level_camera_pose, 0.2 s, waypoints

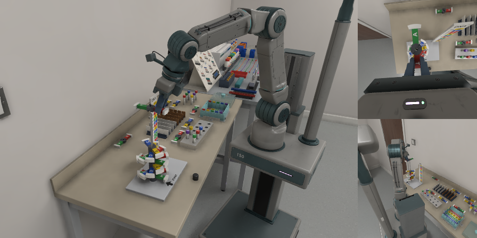R -57 365 787, -32 94 13, 37 0 93, 14. Base. Camera 1491, 1 46 89, 100 -2 0
R486591447468594513537500593014 B500500500

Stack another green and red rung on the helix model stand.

R486596447468594513537500593000
